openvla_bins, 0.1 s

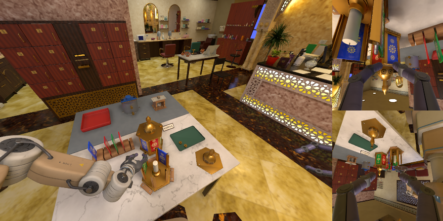R 502 176 399, -77 28 57, -33 59 -74, 50, tips 0 -34 146, 0 33 146. L -143 243 600, 8 -2 100, -100 -1 8, 20, tips 0 19 146, 0 -18 147. Base. Camera 766, 0 -78 -63

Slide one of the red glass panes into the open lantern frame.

128 128 128 128 128 128 101 128 128 128 128 128 128 113 119 139 127 119 121 46 128 128 128 128 128 128 128 128 128
